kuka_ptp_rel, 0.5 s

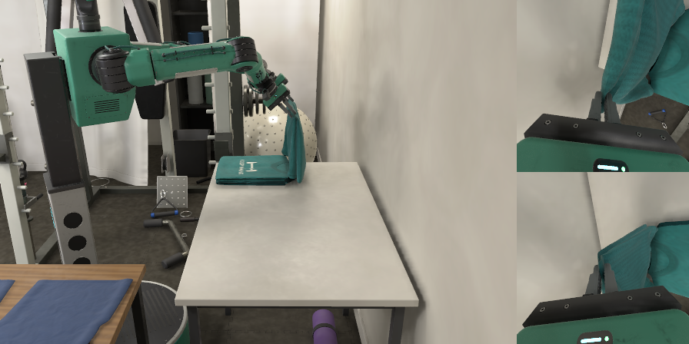R joints 96 15 -118 75 -123 69 13, 797 -131 1121, 59 -32 -74, -64 36 -68, 7. L joints 82 12 -93 47 81 -38 -80, 901 52 1121, 59 -33 -73, -64 35 -68, 7. Torso joints 833. Base. Camera -217 -1734 1657, 43 81 -39, 88 -47 -2

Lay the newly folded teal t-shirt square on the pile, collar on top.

R: PTP_REL {A1 -0.31, A2 -0.74, A3 -0.43, A4 3.68, A5 -1.77, A6 2.43, A7 4.31}
R: GRIP(4.6)
L: PTP_REL {A1 -0.23, A2 5.59, A3 -2.01, A4 9.63, A5 -6.25, A6 1.76, A7 8.77}
L: GRIP(5.3)
